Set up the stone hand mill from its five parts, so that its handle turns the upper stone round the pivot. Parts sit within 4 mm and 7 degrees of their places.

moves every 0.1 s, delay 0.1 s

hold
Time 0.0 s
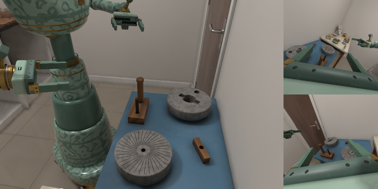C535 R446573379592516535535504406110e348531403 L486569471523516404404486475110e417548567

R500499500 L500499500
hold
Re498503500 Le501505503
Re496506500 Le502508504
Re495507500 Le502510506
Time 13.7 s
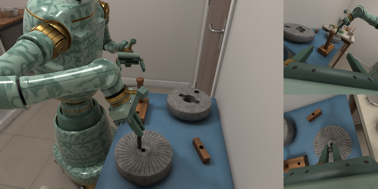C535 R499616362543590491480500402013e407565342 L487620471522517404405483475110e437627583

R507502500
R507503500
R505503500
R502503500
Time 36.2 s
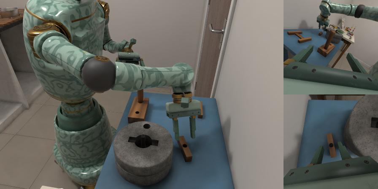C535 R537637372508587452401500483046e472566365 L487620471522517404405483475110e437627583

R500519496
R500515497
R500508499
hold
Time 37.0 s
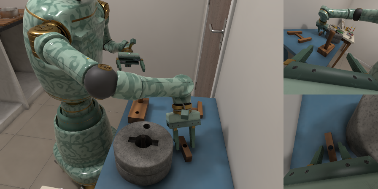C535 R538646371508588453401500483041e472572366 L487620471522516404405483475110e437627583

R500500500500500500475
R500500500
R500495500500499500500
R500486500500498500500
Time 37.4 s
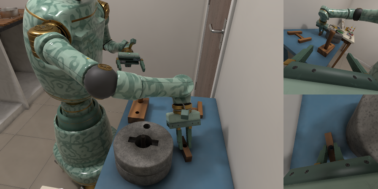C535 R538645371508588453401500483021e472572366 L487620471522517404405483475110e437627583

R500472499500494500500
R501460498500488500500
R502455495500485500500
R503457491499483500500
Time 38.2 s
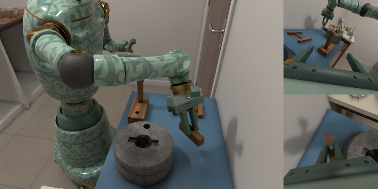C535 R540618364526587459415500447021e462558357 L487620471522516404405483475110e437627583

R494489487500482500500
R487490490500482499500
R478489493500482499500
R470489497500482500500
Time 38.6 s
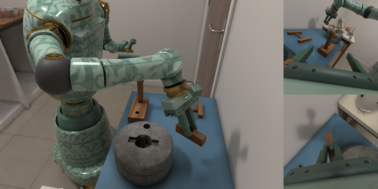C535 R536613359536587467433500426021e451557350 L487620471522516404405483475110e437627583

R462488500500482500500
R455488503500483500500
R451488505500484500500
R449489506500485501500
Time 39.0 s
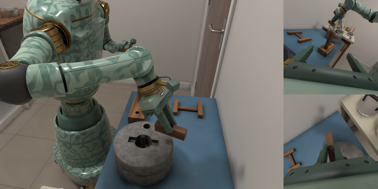C535 R519608359544587478455500411021e431558343 L487620471522516404405483475110e437627583

R456495507500486501500
R467503506500485501500
R479511505500487501500
R490515503500491501500
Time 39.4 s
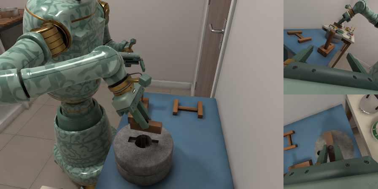C535 R502607361548587488476500403021e410562342 L487620471522516404405483475110e437627583

R496513501500495500500
R499506500501498500500
R499501500
R500500500500500500500
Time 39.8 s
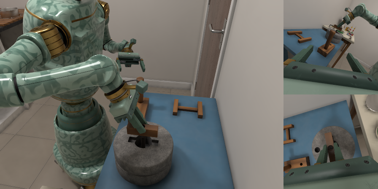C535 R501612362548587492482500402021e406564342 L487620471522517404405483475110e437627583

hold
hold
hold
R500502501500500501500
R501506501499500501500
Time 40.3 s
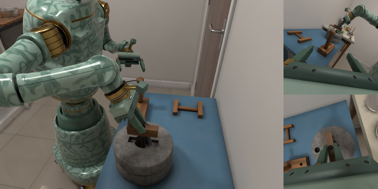C535 R501612362548587492482500402021e406563342 L487620471522517404405483475110e437627583

R501509500
R500510500
R499512500
R500513500
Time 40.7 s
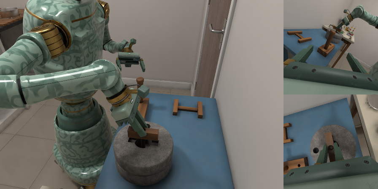C535 R501616362547588491482499402021e407564342 L487620471522517404405483475110e437627583

R500509500
R499504500
R499501500
hold
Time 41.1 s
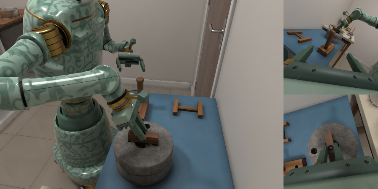C535 R501620362547588491482499402021e407564342 L487620471522517404405483475110e437627583

hold
R500501500500500501500
R499503501
R499505501
R499505500
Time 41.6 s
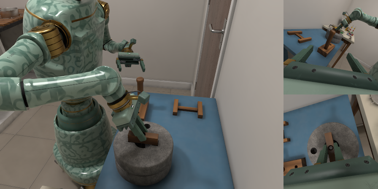C535 R501621362546588491482499402021e408564342 L487620471522517404405483475110e437627583

R500505500
R500505500
R500505500
R499505500
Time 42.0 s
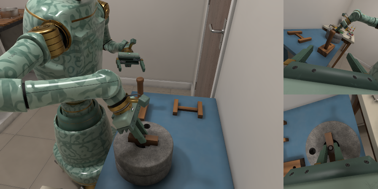C535 R501624362546588491482499402021e408564342 L487620471522517404405483475110e437627583

R499505501501500500500
hold
R499503500
hold
R500500500500500500500
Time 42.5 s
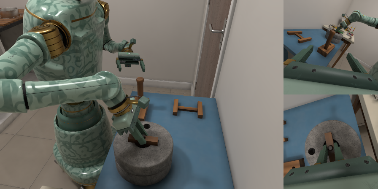C535 R501625362547588491482500402021e408564342 L487620471522516404405483475110e437627583

hold
hold
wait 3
R499500500500500500510
R499500500500500500508
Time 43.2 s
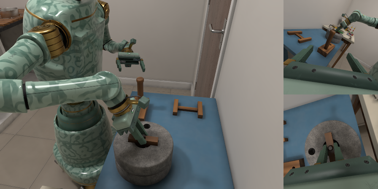C535 R501625362547588491482499402021e408564342 L487620471522517404405483475110e437627583

hold
R500493501
R500482501
R499473503500495500500
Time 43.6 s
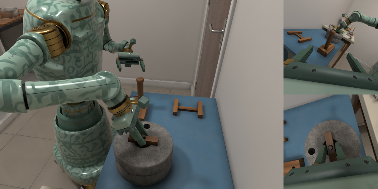C535 R501624362546588491482499402029e408564342 L487620471522517404405483475110e437627583

R499469506500488501500
R499470512500483501500
R499474518500482501500
R498482526500481501500
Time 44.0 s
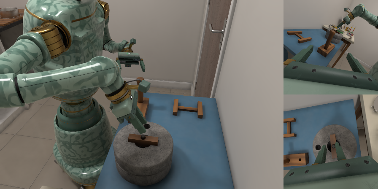C535 R501612365547588498497499400029e406563342 L487620471522516404405483475110e437627583

R497489533500481500500
R497496540500481500500
R496501544500481501500
R496504547500481501500
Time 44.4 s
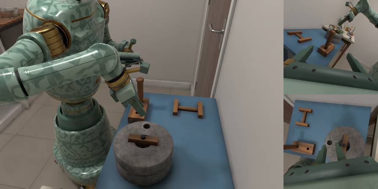C535 R500606379545589511525499403029e409562342 L487620471522517404405483475110e437627583

R496505547500481501500
R495505547500481501500
R495504546501481500500e526493501
R495504547501481500500
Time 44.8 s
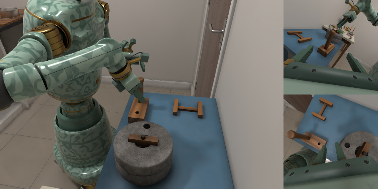C535 R498608399538590522552499414029e419561342 L487620471522517404405483475110e437627583

R495504547500481501500
R494505546500481501500
R495504543501482501500
R496503535501485500500
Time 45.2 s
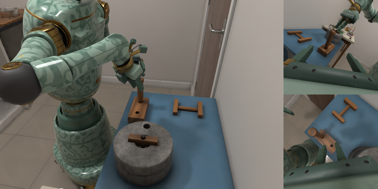C535 R495610419530590532574499433029e435558344 L487620471522517404405483475110e437627583

R497502526500489500500
R498501516500493500500
R499500508
R499500503
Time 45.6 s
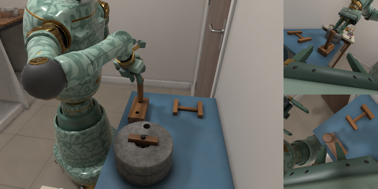C535 R494612431523590536584500446029e445558347 L487620471522517404405483475110e437627583

hold
R500500500500499500500
R500499500
hold
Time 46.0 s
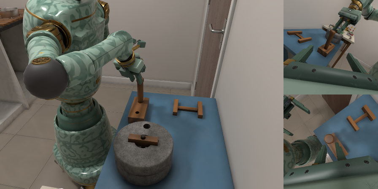C535 R494612431523590537585500447029e446558348 L487620471522516404405483475110e437627583

hold
R499500500500500500529
hold
hold
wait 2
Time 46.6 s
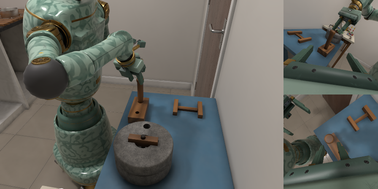C535 R494612431523590537585500448055e446558348 L487620471522517404405483475110e437627583

hold
hold
R501504502
R503510505
R504516507
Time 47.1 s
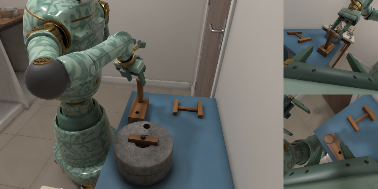C535 R494613432523590537585500448058e447558348 L487620471522517404405483475110e437627583

R504520509501501499500e511506505
R505523510
R505523509500500500500
R505521508
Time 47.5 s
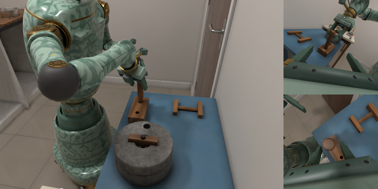C535 R496622436523590538585500447058e452561350 L487620471522517404405483475110e437627583

R504516507
R502510504
hold
R500500500
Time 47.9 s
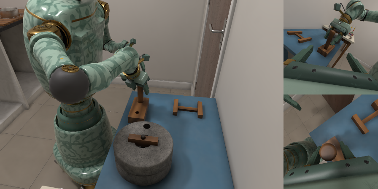C535 R498629438523590537585500447058e456565353 L487620471522517404405483475110e437627583

hold
R500499500500500500460
R500499500500500500460
R500499500500500500460
R499500500500500500474
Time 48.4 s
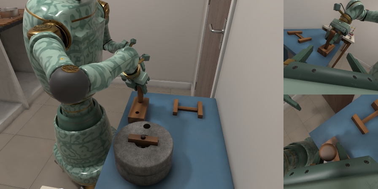C535 R498628438523590537585500447026e456565353 L487620471522516404405483475110e437627583

hold
R499494500
R499484500
R500476500500501500500
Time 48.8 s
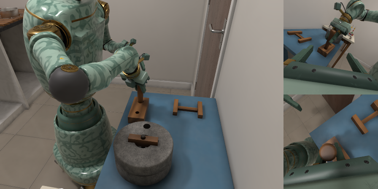C535 R498627438523590537585500447025e456565352 L487620471522517404405483475110e437627583

R500472500500502500500
R501470494500506500500
R501469484500512500500
R501473470500516500500
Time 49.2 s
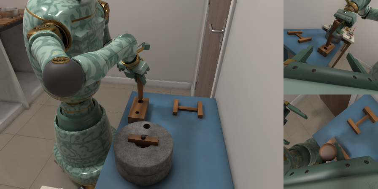C535 R498615436525590536581500441025e454560352 L487620471522516404405483475110e437627583

R502479457500518500500
R503484450500518500500
R504486448499518500500e457496487
R503486447499519500500
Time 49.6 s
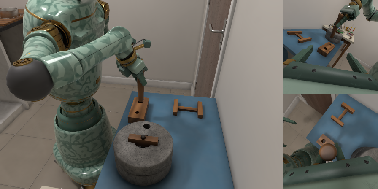C535 R499606418534590528563501422025e439557345 L487620471522516404405483475110e437627583

R503485446499519500500
R503486446499518500500
R503486447499518500500
R502491452500518500500
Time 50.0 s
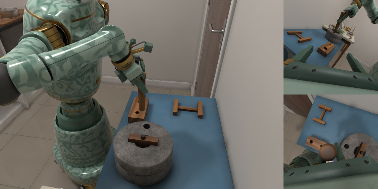C535 R501600395540590517539500408025e422558342 L487620471522516404405483475110e437627583

R502498460500517500500
R502507473499514500500
R501514486499510500500
R500513496499505500500
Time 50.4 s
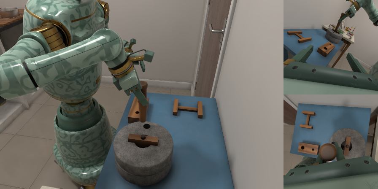C535 R502600380543590508518500402025e414560342 L487620471522517404405483475110e437627583

R499506499
R500501500500501500500
R500500500
hold
